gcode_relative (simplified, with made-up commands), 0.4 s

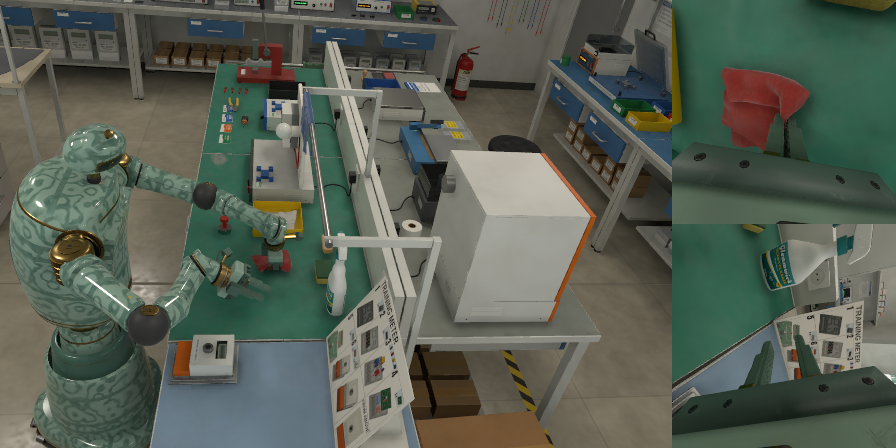R 578 -198 969, 87 0 -50, 50 -2 87, 30. L 630 89 830, 7 24 -97, 1 -97 -25, 4. Base. Camera 538 -1417 2107, 15 80 -58, 99 -12 9

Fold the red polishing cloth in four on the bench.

T2 G91 G1 X0.1 Y-2.7 Z0.3 A0.0 B0.0 C0.0 S13.7
